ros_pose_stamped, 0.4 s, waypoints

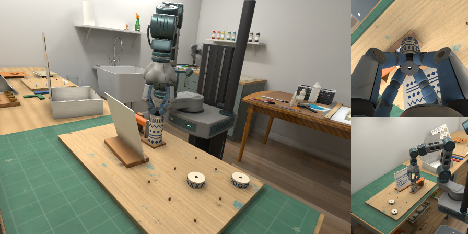R 430 141 154, 0 -1 -100, 100 7 0, 24, tips 0 -21 158, 22 0 157, 0 22 158, -22 0 157. Base. Camera 889 625 374, -71 -61 -34, -68 73 10
pose: {position: {x: 0.4297, y: 0.1410, z: 0.1541}, orientation: {x: 0.680, y: 0.733, z: -0.003, w: 0.001}}
gripper: {position: 0.0243}
thumb: {thumb_x: 0.0000, thumb_y: -0.0209, thumb_z: 0.1577}
index: {index_x: 0.0216, index_y: 0.0000, index_z: 0.1575}
middle: {middle_x: 0.0000, middle_y: 0.0224, middle_z: 0.1576}
ring: {ring_x: -0.0220, ring_y: 0.0000, ring_z: 0.1574}
base: {forward: 0.0000, left: 0.0000, turn_left: 0.000}

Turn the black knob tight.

pose: {position: {x: 0.4303, y: 0.1403, z: 0.1544}, orientation: {x: 0.933, y: 0.359, z: -0.003, w: 0.000}}
gripper: {position: 0.0093}
thumb: {thumb_x: 0.0000, thumb_y: -0.0108, thumb_z: 0.1535}
index: {index_x: 0.0076, index_y: 0.0000, index_z: 0.1511}
middle: {middle_x: 0.0000, middle_y: 0.0082, middle_z: 0.1512}
ring: {ring_x: -0.0086, ring_y: 0.0000, ring_z: 0.1513}
base: {forward: 0.0002, left: 0.0000, turn_left: 0.000}
